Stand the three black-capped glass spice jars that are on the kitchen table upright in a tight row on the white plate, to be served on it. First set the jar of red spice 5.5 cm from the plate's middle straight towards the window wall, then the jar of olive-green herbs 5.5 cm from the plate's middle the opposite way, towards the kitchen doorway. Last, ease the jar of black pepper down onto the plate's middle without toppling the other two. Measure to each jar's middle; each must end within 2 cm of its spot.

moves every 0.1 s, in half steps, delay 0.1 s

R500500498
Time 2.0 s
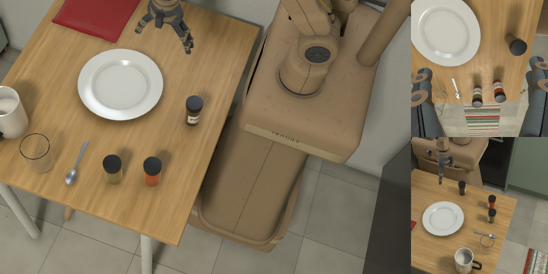C562 R496738434500600500595500468106t500437622i510562623m490562623e546664425

R495504489500496500500t500506500i500494500m500494500
R488510474500492500500t500512500i500489500m500489500
R480518455502484500500t500511500i500489500m500489500
R473526434502474500500t500509499i500490499m500490499
R471530425502468500500t500507499i500490499m500490499
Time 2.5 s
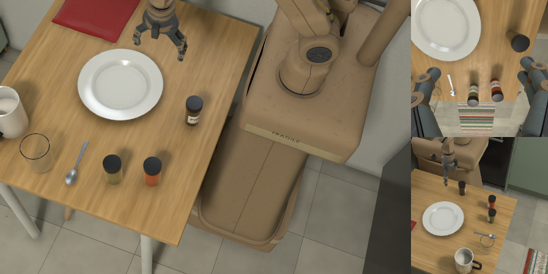C562 R493741427500600501597500477089t500448623i510551624m490551624e543665423

R470532423500464500500t500506500i500489500m500489500
R475532424500462500500t500506500i500495500m500495500
R481530424500462502500t500506500i500495500m500495500
R487530425500464502500t500507500i500496500m500496500
R494530426500464502500t500500501i500496500m500496500
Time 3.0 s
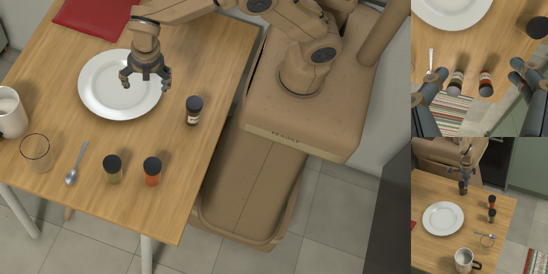C562 R487749407500600503599500511068t500457622i510540623m490540623e536672414

R498528427500462502500t500511500i500487499m500487499
R504528427500464500500t500502500i500499500m500499500
R512530426500464500500t500502499
R518532424500462500500
R522536425500464502500i500502500m500502500
